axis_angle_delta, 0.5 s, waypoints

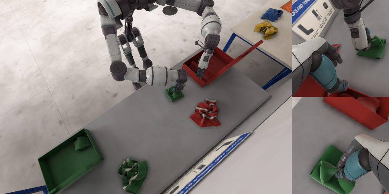R 731 -57 884, -7 -45 -89, 11 88 -46, 1, tips 19 42 154, 25 64 153, 5 63 153. L 764 147 1016, 0 0 -100, -63 77 0, 55, tips 21 -20 153, 30 -95 154, 6 -96 155. Base. Camera 1087 -549 1988, -38 20 -90, 59 80 -7

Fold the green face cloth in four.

right position: 0.1 0.7 -1.7; rotation: -0.98 -0.04 -0.18 2.7; gripper: 0.0; thumb: 0.6 3.7 -1.5; index: 0.3 -1.8 -0.8; middle: 0.1 -0.9 -0.4
left position: 0.0 0.0 0.0; thumb: 0.0 0.0 0.0; middle: 0.0 0.0 0.0
base: 0.0 0.0 0.0
